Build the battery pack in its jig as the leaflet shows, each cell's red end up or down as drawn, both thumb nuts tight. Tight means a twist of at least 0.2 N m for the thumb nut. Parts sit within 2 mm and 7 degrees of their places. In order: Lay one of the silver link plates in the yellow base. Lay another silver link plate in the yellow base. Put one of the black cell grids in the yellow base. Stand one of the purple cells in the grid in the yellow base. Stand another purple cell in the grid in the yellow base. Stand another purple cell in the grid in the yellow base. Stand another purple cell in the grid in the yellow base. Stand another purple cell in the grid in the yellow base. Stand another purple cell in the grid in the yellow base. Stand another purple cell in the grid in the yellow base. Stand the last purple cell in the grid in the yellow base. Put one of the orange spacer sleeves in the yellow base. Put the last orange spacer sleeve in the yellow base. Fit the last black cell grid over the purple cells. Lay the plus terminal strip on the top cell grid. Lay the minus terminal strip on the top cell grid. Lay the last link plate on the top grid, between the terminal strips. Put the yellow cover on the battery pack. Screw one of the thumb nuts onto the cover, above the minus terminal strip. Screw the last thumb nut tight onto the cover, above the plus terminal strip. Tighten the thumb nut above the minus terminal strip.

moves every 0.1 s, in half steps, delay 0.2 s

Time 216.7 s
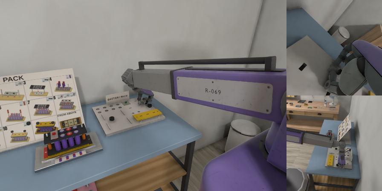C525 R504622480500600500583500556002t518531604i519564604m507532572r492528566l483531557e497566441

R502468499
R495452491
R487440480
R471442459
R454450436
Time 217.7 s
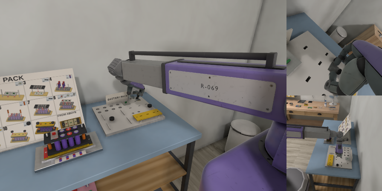C525 R487604459500600500583500556002t518532604i519564604m507533570r492528564l483531556e484550422

R432480409
R432478409
R433478411
R434480413
R433480411
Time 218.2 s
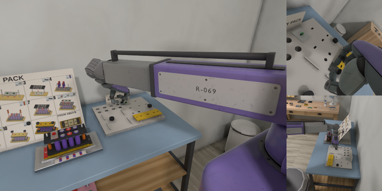C525 R469599436500600500583500556002t518532604i519564604m507533570r492528564l483531556e469546402

R432478409498498501500
R433478411
R433480411
R433480411
R434482413
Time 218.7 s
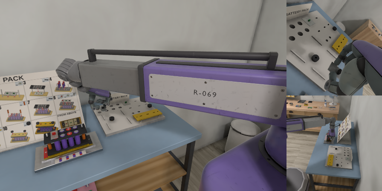C525 R450593411500600500582500557002t518532604i519564604m507533570r492528564l483531556e453542382

R434488413
R442502422
R456518440
R475532463
R490538482
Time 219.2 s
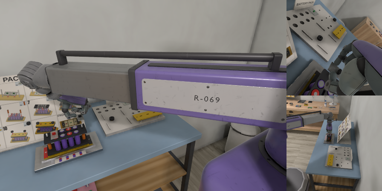C525 R436593392500600500582500557002t518532604i519564604m507533570r492528564l483531556e439541365

R500528496
R502512499
R503502501
hold
hold
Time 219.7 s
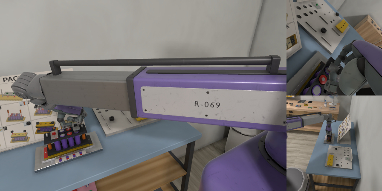C525 R434599390499600500582501557002t518532604i519564604m507533570r492528564l483531556e438546363

R501500502497500495500
R498502501494500489500
hold
hold
hold
R503498501500502500500
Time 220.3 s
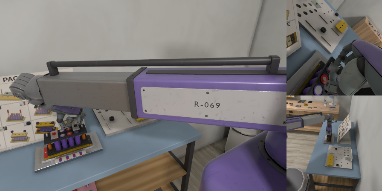C525 R434600390504600497582498557002t518532604i519564604m507533570r492528564l483531556e435547365

hold
R503502501
R504502500
R504502500
R504502500502500499500
R503504501
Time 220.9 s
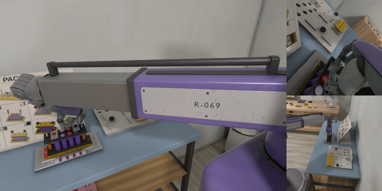C525 R434601390504600497583498556002t518532604i519564604m507533570r492528564l483531556e435548365

R502502499500500500500
R502500499
hold
hold
R502494499
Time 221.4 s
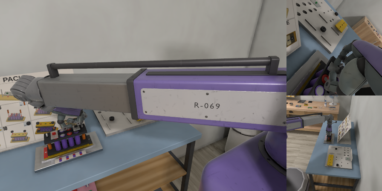C525 R434601390505600497583498556002t518532604i519564604m507533570r492528564l483531556e435549365

R502490499501500502500
R502488499508504507500
R504492500513506511500
R504496500509504509500
hold
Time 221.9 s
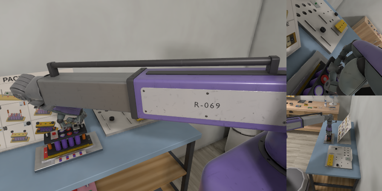C525 R434600390502600501584498555002t518532604i519564604m507533570r492528564l483531556e436548363

R502498499501500502500
hold
Ri501493497r500501498
R502496499505500504500
R501496497510498506500
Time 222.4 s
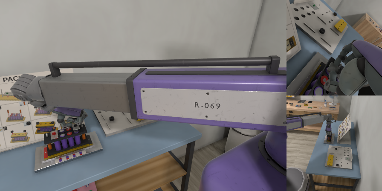C525 R434600390499600504584499554002t518532604i519564604m507533570r492528564l483531556e437547363

hold
hold
R503498501501500502500
hold
hold
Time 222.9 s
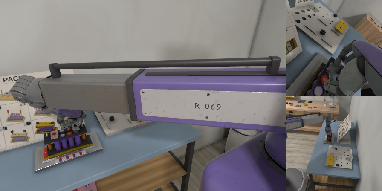C525 R434600390496600508584499555002t518532604i519564605m507533570r492529564l483531556e439548360

hold
R500498500
R500500500
R502504499
R504504500
R504504500
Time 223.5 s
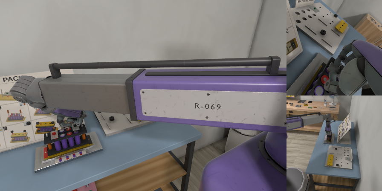C525 R434600390496600509584499555002t518532604i519564605m507533570r492529564l483531556e439548360

hold
R502502499
hold
hold
hold
